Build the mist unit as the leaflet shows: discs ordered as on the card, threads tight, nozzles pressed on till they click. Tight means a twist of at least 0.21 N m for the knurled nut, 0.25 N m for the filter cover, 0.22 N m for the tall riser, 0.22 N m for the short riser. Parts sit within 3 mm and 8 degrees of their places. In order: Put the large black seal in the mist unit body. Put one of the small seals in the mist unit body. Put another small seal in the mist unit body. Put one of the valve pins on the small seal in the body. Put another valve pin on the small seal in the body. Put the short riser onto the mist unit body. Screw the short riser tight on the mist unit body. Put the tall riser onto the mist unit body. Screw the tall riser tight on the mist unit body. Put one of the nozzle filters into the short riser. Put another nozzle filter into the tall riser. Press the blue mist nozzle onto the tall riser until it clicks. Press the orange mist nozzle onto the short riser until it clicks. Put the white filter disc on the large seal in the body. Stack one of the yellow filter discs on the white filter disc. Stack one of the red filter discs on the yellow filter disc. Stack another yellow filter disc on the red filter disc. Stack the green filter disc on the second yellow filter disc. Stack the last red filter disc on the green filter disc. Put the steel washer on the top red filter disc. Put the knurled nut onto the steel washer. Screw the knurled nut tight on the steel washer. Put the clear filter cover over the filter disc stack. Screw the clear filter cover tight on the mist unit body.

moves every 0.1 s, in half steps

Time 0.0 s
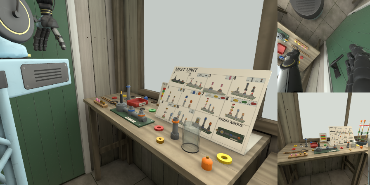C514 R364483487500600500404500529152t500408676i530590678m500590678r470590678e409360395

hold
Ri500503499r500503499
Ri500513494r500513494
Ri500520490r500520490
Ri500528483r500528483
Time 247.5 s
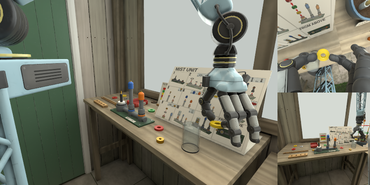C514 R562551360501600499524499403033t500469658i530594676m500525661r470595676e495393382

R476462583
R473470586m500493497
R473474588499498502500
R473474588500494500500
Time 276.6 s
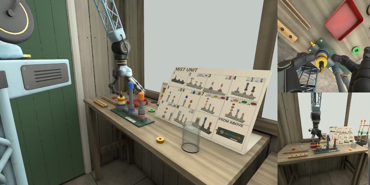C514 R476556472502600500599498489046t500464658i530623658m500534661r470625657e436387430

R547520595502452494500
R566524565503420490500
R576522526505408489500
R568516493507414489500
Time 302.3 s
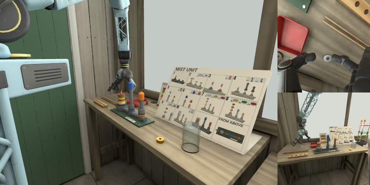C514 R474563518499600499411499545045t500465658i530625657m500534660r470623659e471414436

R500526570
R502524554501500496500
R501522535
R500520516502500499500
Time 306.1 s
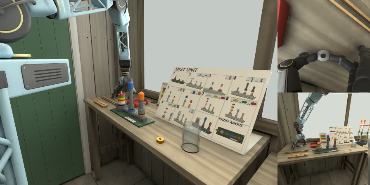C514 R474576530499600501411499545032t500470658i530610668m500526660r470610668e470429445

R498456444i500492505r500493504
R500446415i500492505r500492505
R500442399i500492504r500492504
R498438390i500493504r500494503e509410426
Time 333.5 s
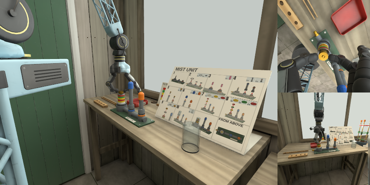C514 R473550460500600501599500514029t500472657i530610668m500524660r470610668e432379423

R499500502499384502500t500495501i500509493m500508500r500509494
R499500502500384500500t500497500i500511492m500505500r500510492
R500500500500384500500i500510493m500501500r500509493
R498500499499384502500i500506495r500506495
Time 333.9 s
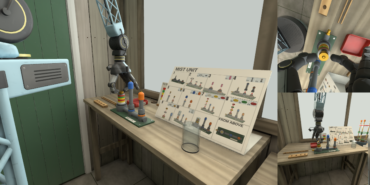C514 R473550460500600500551500586039t500468657i530623659m500530660r470622659e442378418

R498500501499384502500t500500501r500504497e543498476
R500500500499384502500i500503497r500501499
R498500499499384502500i500503497r500502498
R500500500501384502500
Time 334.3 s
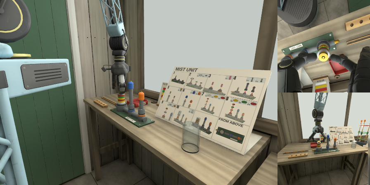C514 R473550460500600499465501594038t500468658i530621661m500530660r470623659e452378413

R500498500501386502500
R498498499502388501500r500503497
R498500499502388501500i500503497
R499502498500390500500
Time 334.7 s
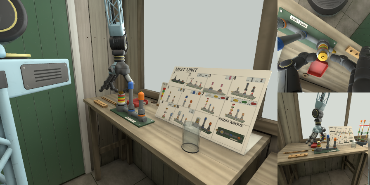C514 R472550460500600500406500534038t500468658i530619662m500530660r470622659e462379406

R501500498500390500500
R500500500499392502500i500503497
R500500500501394502500i500506494
R502500501502396501500
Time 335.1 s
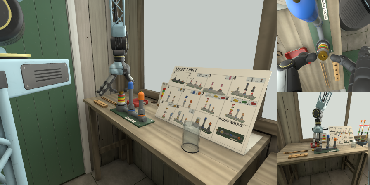C514 R473550460500600500411500454038t500468658i530618663m500530660r470622659e473383400

R501500498502398501500
R500500500500400500500e540518475
R500500500500402500500
R500500500502406501500
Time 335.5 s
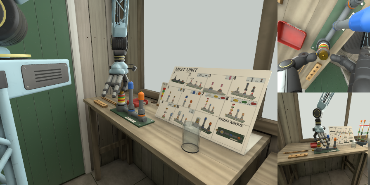C514 R473550460501600500468500405038t500468658i530619662m500530660r470622659e482387394

R500500500502438501500
R502500501500476500500
hold
R498500499
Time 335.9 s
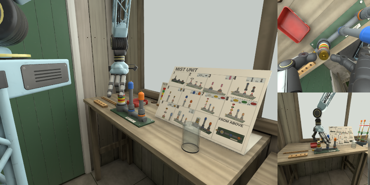C514 R473550460501600500487500401038t500468658i530619662m500530660r470622659e486389392

hold
hold
Rt500503500m500498500r500502498
R500500500500502500500t500505500m500495500
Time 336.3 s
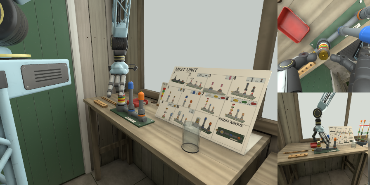C514 R473550460501600500487500401036t500469658i530619662m500529660r470622659e486389392

Rt500505500
R500500500500504500500t500504500m500495500
Rt500503500m500495500
Rt500503500m500495500
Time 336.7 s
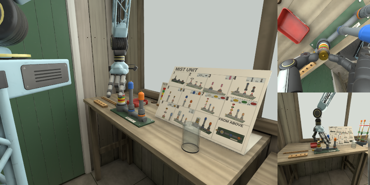C514 R473550460501600500484500401027t500473658i530619662m500523660r470621660e486388392

R500500500500502500500t500498499m500499500
R500500500500510500500t500500499i500505496m500497499
R500500500500542500500t500502498i500502499m500494497r500499501
R500500500500578500500t500505498i500497503m500491496r500495504
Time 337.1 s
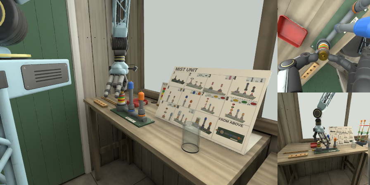C514 R473550460500600500463500407025t500473657i530621661m500521659r470620661e484387393

R498500501500596500500i500492506r500492506
R498500501500602500500t500506498i500492506m500491497r500491507
R499500502498602499500i500492506r500492506
R500500500498604499500t500506498i500492505r500492505
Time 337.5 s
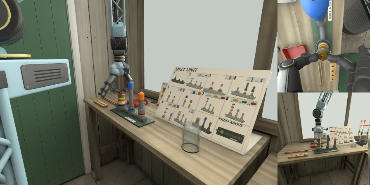C514 R473550460500600500409500459023t500474657i530611668m500520659r470611668e474383399

R500500500500606500500i500492505r500496502
R500502500500608500500r500498501
R500502500498610499500i500494503r500495503
R500502500498610499500i500495503r500493504
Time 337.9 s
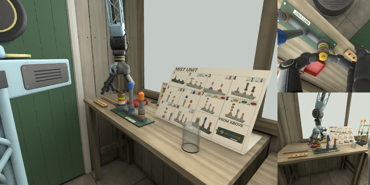C514 R473550460500600500409500540022t500474657i530603673m500520659r470605672e464380406

R500502500498610499500i500495503r500494503
R501502498500614500500i500495502
R501502498500616500500i500498501r500497501
R499502498498616499500i500498500r500496502
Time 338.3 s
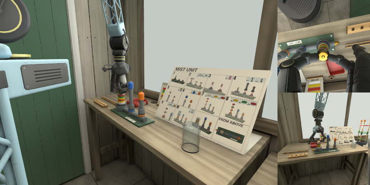C514 R473550461500600500472500596022t500475657i530598675m500520660r470599674e454378411

R499502498498616499500i500497501m500491496r500496502
R499502498498616499500i500497501r500496502
R499502498500616500500
R499502498501616498500
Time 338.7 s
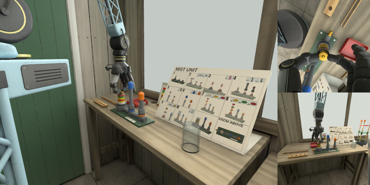C514 R473550461499600501557500582022t500475657i530596676m500520660r470595676e444378417

R499502498499616498500
R499502498498616499500
R499502498500614500500
R499502498501612498500
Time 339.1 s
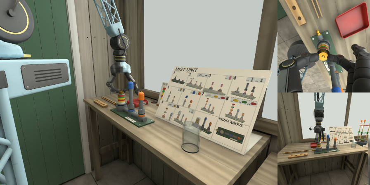C514 R473550460500600501600500509022t500475657i530596676m500520660r470595676e434379423

R499502498499604498500
R499502498498564499500
R500502500500522500500
hold
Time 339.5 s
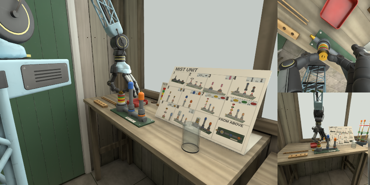C514 R473550460500600501595500469022t500475657i530596676m500520659r470595676e427381426

hold
Rt500504498i500499500m500493497
R501502498500496500500t500501499m500497499
Rt500499500i500501500m500500501
R498502499500490500500i500501500m500501500
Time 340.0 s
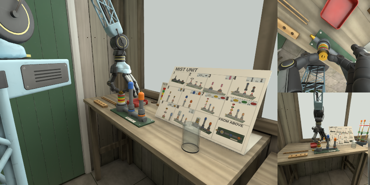C514 R473550460500600501595500470024t500474657i530595676m500521660r470595676e427381426

R498502499500450500500t500499500
R500502500499408502500t500499500m500501499
R501502502499388502500t500496500m500502500
R499500502500382500500t500492501i500509495m500507499r500510495
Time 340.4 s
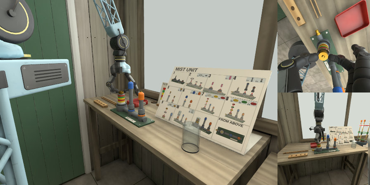C514 R473550460500600500596500527027t500472657i530596676m500523660r470595676e435379422

R498498501500382500500t500492501i500517490m500507500r500517491
R498498501499384502500t500497500i500519488m500505500r500522486
R499500502499384502500t500501500i500516489r500518487
R500500500501384502500i500512492
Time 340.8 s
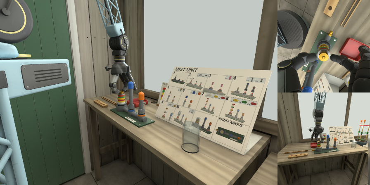C514 R473550461500600500539500592039t500467657i530614665m500529660r470616664e444378417

R500500500501384502500i500508494r500508493
R500500500500384500500i500506495r500505496
R498500499500386500500i500502498
R496500499499386502500i500505496
